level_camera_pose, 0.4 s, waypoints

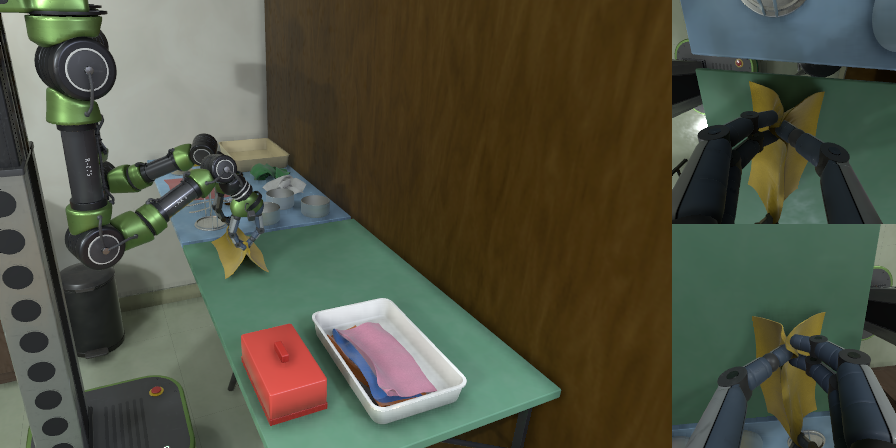R -228 633 1297, -2 100 0, -92 -1 -39, 0, tips 0 1 143, 12 15 144, -12 12 146. L -307 636 1475, -1 100 -1, 92 1 40, 0, tips 0 -1 143, 12 -15 144, -12 -11 147. Base. Camera 1523, 1 40 92, 100 -3 0
R443658574498600500408499461000t500500500i500500500m500500500 L423659619499600499592501540000t500500500i500500500m500500500 B500500500

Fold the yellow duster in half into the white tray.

R447648576498600500408498461000t500516490i500496498m500482493 L427648621499600499592502540000t500483490i500505499m500521491
